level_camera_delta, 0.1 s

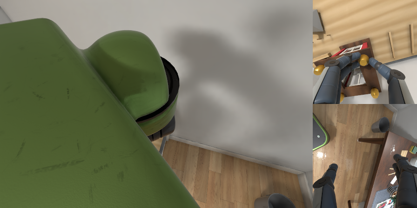R 406 887 -251, 43 90 2, 90 -43 3, 126, tips 0 -75 146, 12 74 147, -12 74 147. L -309 786 689, 3 100 -3, -74 4 67, 18, tips 0 17 145, 12 -18 146, -12 -18 146. Base. Head 68 55. Camera 998, 0 82 58, 100 0 0

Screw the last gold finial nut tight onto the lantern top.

R500500500500500500500i500500500m500500500 L498499499501436501505t500503500i500497500m500497500 B500500500
